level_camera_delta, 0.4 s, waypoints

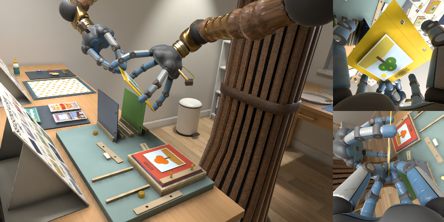R -142 224 903, 71 59 -38, -39 79 48, 1, tips 0 -9 179, 12 1 178, 1 12 178, -10 1 179. L -76 272 846, -70 68 -20, 29 3 -96, 190, tips 0 105 180, 105 0 180, 0 -105 180, -104 0 180. Base. Camera 531, 4 38 92, 100 -10 0

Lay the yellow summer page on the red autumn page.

R500500500500500500499t500526482i470495479m495468477r533499474 L500500500500500500492t500494499i496500499m500504499r503500499 B500501500
